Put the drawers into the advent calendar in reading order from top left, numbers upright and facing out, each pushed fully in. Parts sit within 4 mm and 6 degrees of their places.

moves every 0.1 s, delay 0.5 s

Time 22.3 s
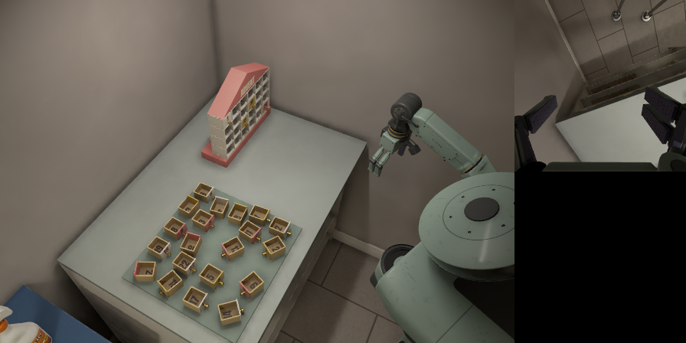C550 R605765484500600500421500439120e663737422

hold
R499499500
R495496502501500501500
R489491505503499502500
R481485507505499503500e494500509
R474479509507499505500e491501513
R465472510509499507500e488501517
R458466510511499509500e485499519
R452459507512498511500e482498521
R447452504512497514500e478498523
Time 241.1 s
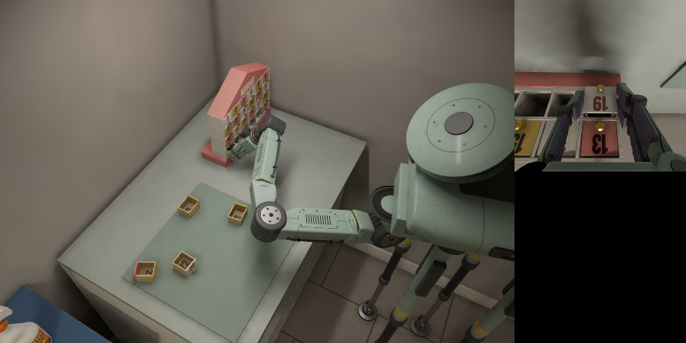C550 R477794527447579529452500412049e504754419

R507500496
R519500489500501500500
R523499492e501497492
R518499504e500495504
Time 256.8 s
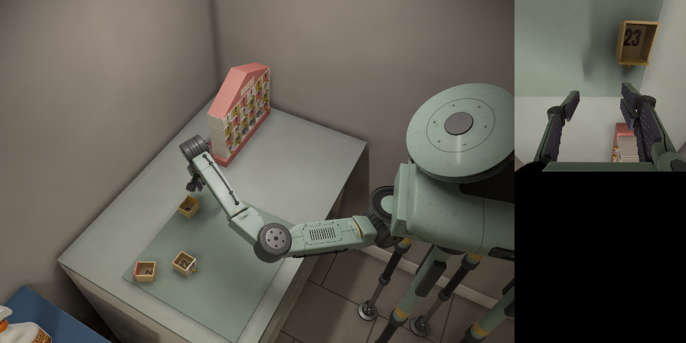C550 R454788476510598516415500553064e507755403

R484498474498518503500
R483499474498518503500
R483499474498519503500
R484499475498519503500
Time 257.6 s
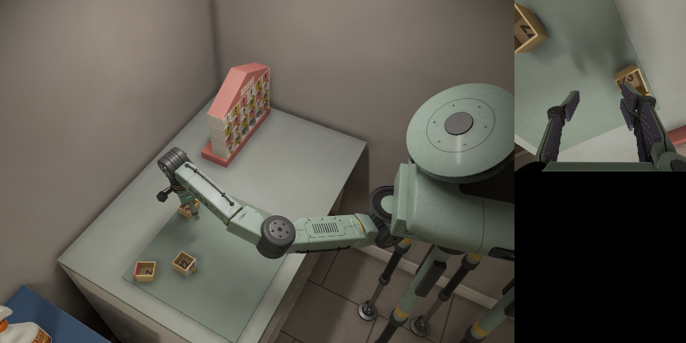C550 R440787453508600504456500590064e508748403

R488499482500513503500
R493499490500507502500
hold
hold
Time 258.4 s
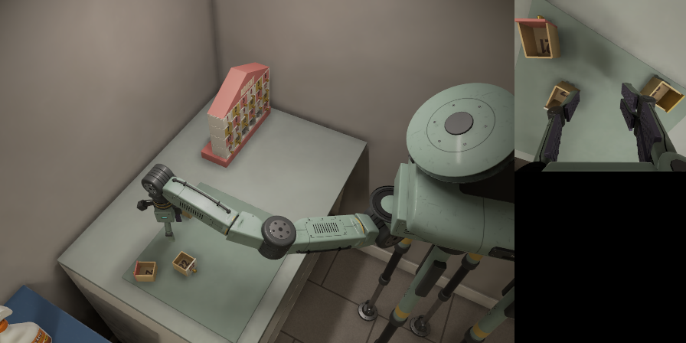C550 R428786435500600500502500600064e509747402

B509521500
B512529500
B514534500
B515537500
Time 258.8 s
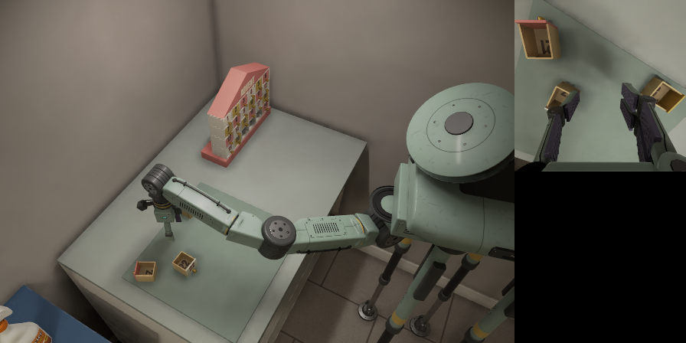C550 R428786435500600500501500600064e509747402

B516538500
B515536500
B514533500
B511527500
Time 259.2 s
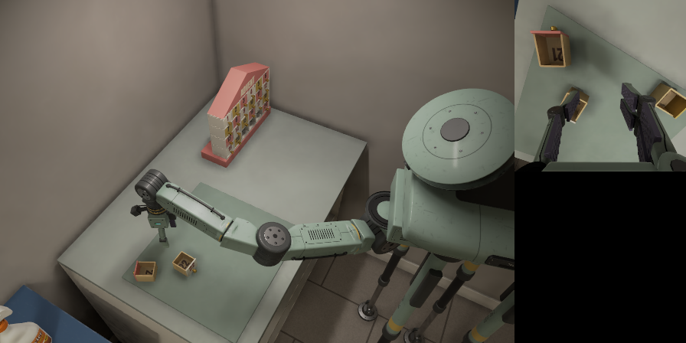C550 R423786428500600500501500600064e504747395

B508520500
B505511500
hold
hold
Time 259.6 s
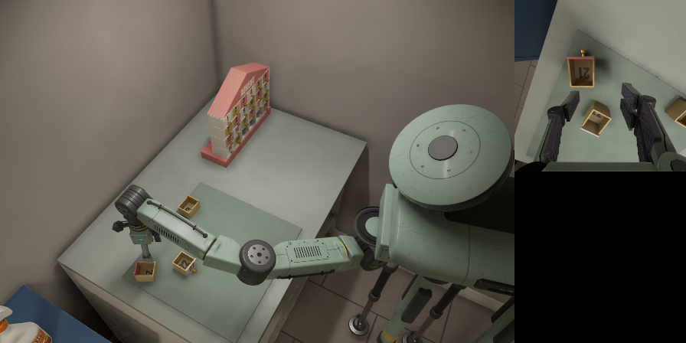C550 R411786413500600500501500600064e491747379

hold
hold
hold
R500512500
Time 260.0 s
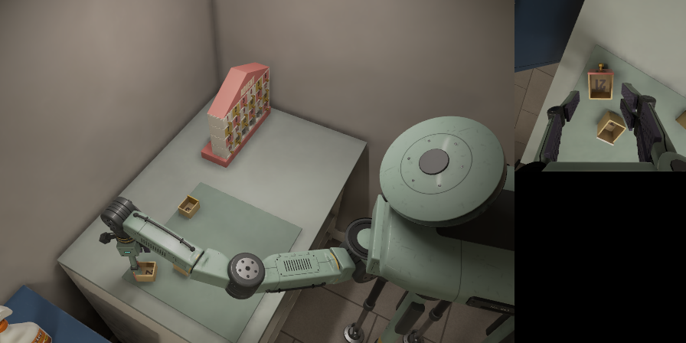C550 R406786407500600500501500600064e487747374

R500524500
R499532500
R498534500
R499532500
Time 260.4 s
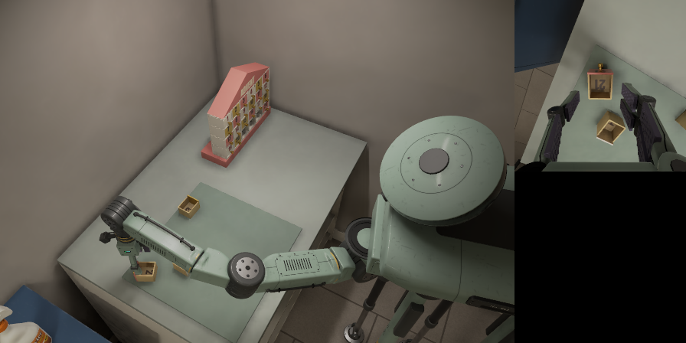C550 R407786407500600500501500600064e487747374

R499525500e500510495
R500514500
hold
hold
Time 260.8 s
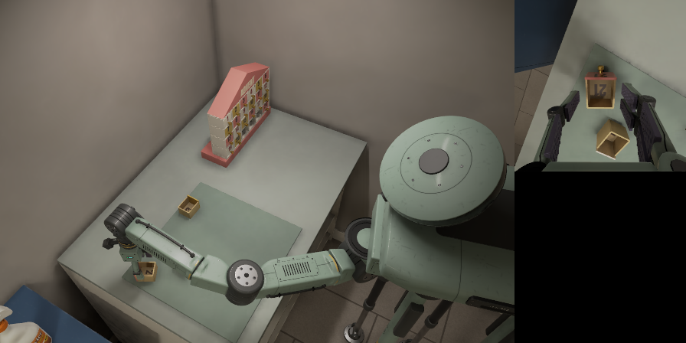C550 R406798407500600500501500600064e487754371

hold
R500500500500500500476
hold
hold
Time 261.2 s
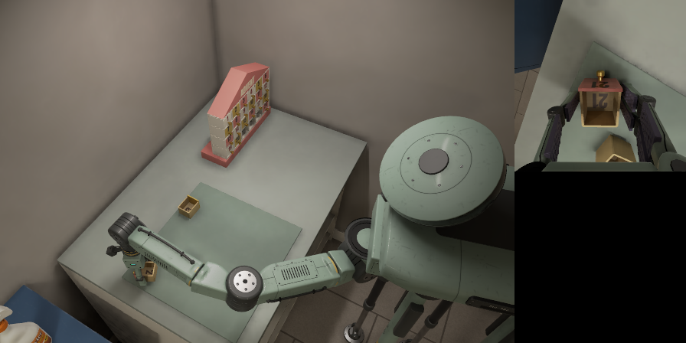C550 R406805407500600500501500600064e487757369

hold
hold
hold
hold
hold
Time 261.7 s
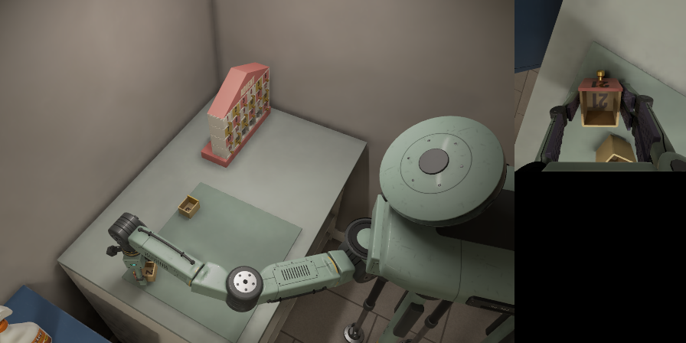C550 R406805407500600500501500600056e487757369

R500499500
R500494500
R500489500500498500500
R500491500500487500500
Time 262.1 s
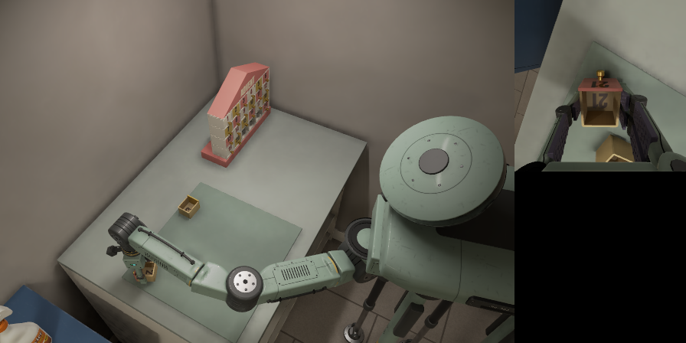C550 R406805407500600500501500600049e487757369

R500497500500474500500
R500501500500461500500e500498500
R500501500500452500500
R500499500500447500500
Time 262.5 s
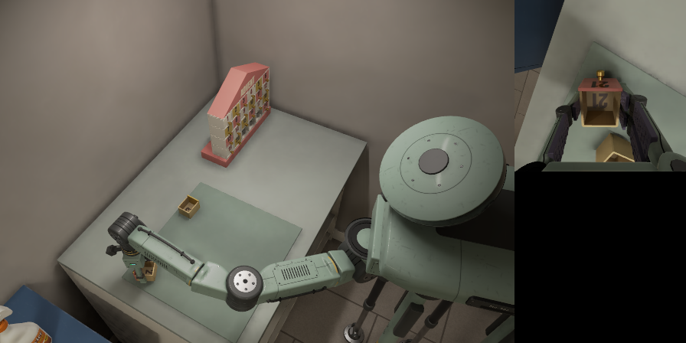C550 R406803407500600500500500600049e487756370

R500500500500446500500e500498500
R500500500500447500500
R500500500500447500500
R500501500500446500500e501498500
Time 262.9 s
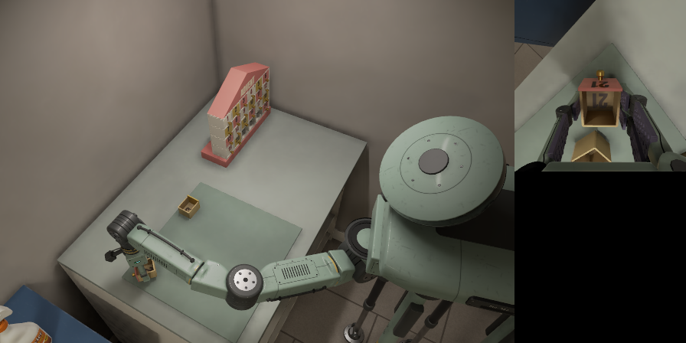C550 R406802407500600500450500587049e487755370

R500500500500449500500
R500499500500456500500
R500500500500466500500
R498506501500480500500
